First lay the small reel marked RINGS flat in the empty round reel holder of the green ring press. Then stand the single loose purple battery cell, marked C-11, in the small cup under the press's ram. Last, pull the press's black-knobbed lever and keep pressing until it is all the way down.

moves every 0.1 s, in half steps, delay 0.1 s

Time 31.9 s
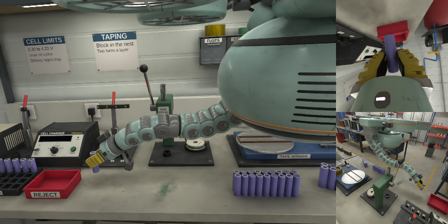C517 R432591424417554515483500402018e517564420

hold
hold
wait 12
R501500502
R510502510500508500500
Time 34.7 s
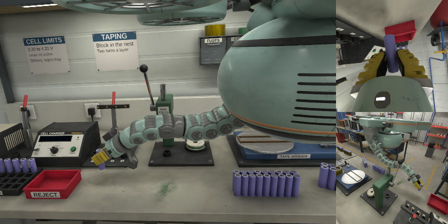C517 R438592431419554522474500403018e523569425

R565514572500520500500
R581514563500522500500
R590512554501522502500
R590512551501524502500
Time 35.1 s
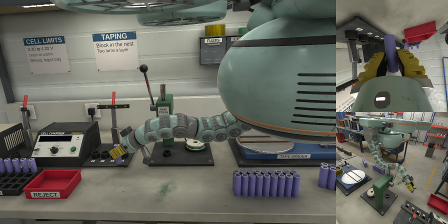C517 R453595446423554533460500408018e536575434

R593510549500526500500
R597510547500526500500
R597510544500528500500
R596508540501530502500
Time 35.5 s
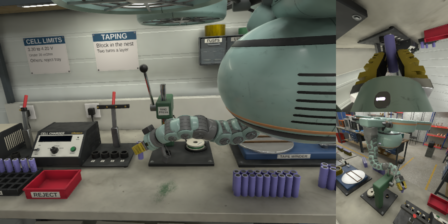C517 R471597455429554545447500416018e548579437

R599506536500532500500
R598506528500532500500
R588506528502534499500
R567504529503532500500
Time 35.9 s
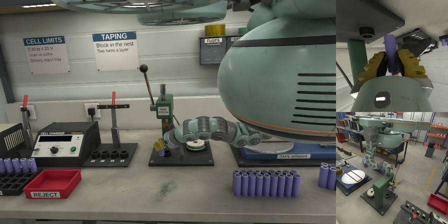C517 R494599463442554561428499431018e565582437

R525504539500524500500
R489504547500512500500
R473504546
R477506536
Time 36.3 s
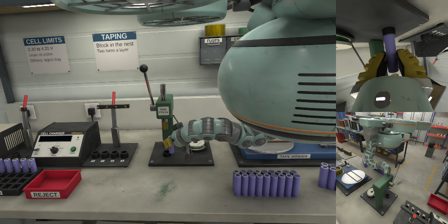C517 R498600471451554569418500442018e563583438

R485502520
hold
R502502499500500500500
hold
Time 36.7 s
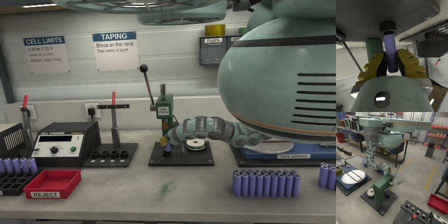C517 R495601475451554569419500442018e561582439

hold
R496502505
R493506510
R493506510
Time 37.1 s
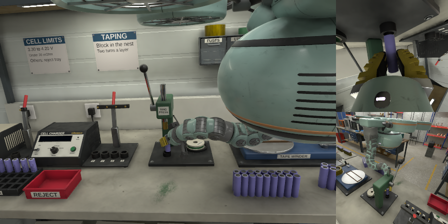C517 R495601475451554569418500442018e561583439

R496506508
R498506504
R498506501
R500510500
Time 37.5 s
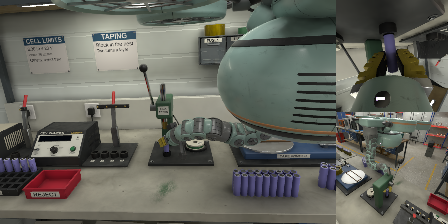C517 R494603477451554569418500442018e560583440

R500516500
R500522500
R500520500
R500512500
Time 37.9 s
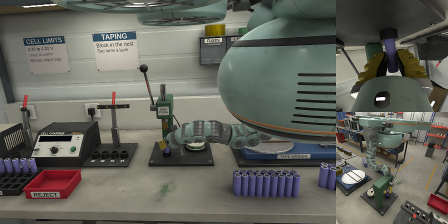C517 R494607477451554569418500442018e561585439

R500504500
hold
hold
R500502500500500500525
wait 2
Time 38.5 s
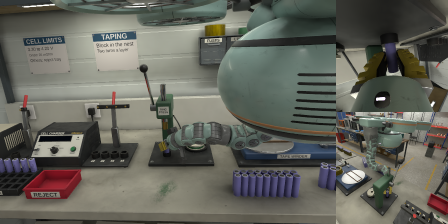C517 R494607477451554569419500442018e561585439

hold
hold
hold
hold
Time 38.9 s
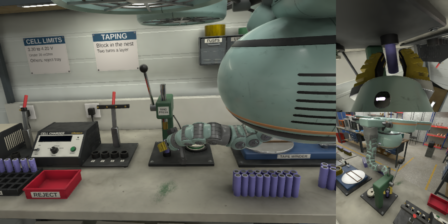C517 R494608477451554569419500442038e561585439

hold
R507498490
R519494472
R531490454
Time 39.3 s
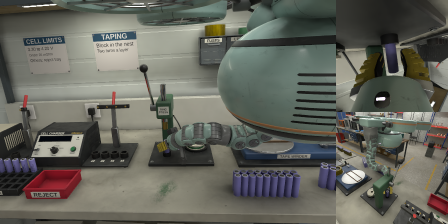C517 R495607476451554569419500442038e563585438

R540488442
R540486442
R534490451
R521492468
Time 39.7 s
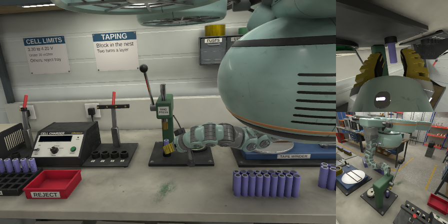C517 R503605464451554568419500442038e570585433

R510498486
hold
hold
hold
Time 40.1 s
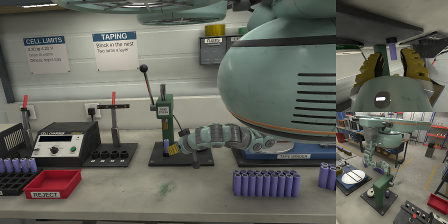C517 R505604461451554569419500442038e571585432

R500498500
R500490500e499488506
R500480500e499478506
R500472500e500470503
R500464500e500464500
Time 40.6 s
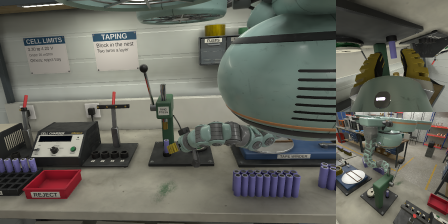C517 R505601461451554569418500442038e571581433

R500452500e498456501
R500448500e498454501
R500450500e497456500
R498456501e497458500
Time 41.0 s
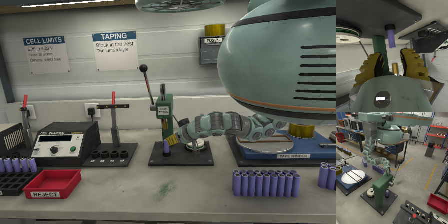C517 R505592461451554569418500442038e570574433

R498458501e498458501
R500462500e500460500
R500460500e500460500
R500460500e500460500
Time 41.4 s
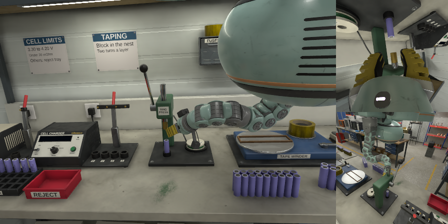C517 R505582461451554569418500442038e570563433

R500462500e500460500
R500460500e500460500
R500460500e500460500
R500460500e500460500
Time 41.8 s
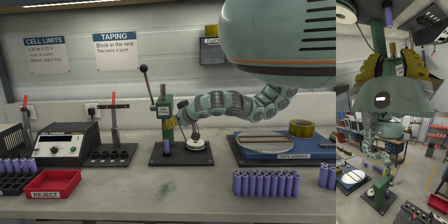C517 R505573461451554569419500442038e570554433

R500460500e500460500
R500460500e500460500
R500460500e500460500
R500460500e500460500
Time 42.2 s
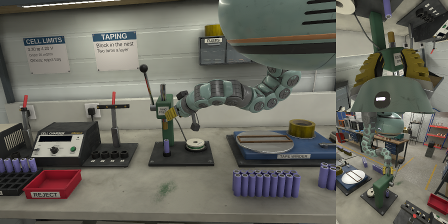C517 R505565461451554569419500442038e570545433

R500460500e500460500
R500460500e500460500
R500462500e500460500
R500460500e500458500
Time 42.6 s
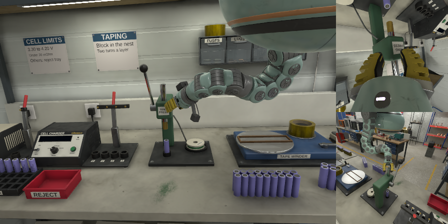C517 R505556461451554569419500442038e570537433

R500458500e500458500
R500462500e500460500
R500472500e502464499
R500482500e502476499
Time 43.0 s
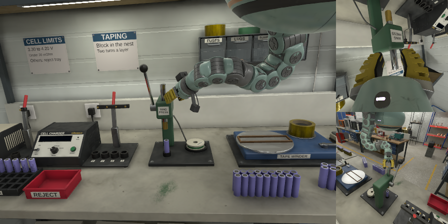C517 R505548461451554569418500442038e570528433

Re502490499
hold
hold
R483482497500496500500
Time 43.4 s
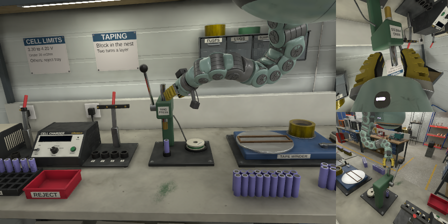C517 R505546461451554569419500442038e571527433

R463462492502492499522
R440440488503484500500
R430426488503478500500
R437420498504470499500
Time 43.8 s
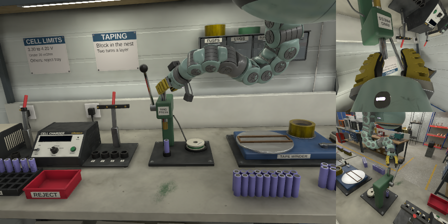C517 R494535459444553564425501434047e561523434

R449422507506464498500
R462432515506462498500
R468438517506462501500
R476448522506460501500
